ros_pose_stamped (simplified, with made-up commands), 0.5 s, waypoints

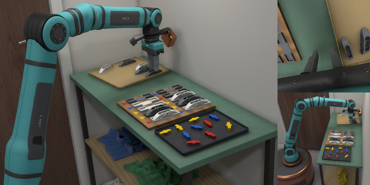R 764 328 74, 0 0 -100, -9 100 -1, 31. Camera -30 -1305 761, 36 84 -40, 90 -43 -9
pose: {position: {x: 0.7639, y: 0.3276, z: 0.0740}, orientation: {x: -0.044, y: 0.999, z: -0.002, w: 0.002}}
gripper: {position: 0.0308}

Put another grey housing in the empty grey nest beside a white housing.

pose: {position: {x: 0.7624, y: 0.4658, z: 0.0491}, orientation: {x: -0.058, y: 0.998, z: 0.000, w: 0.000}}
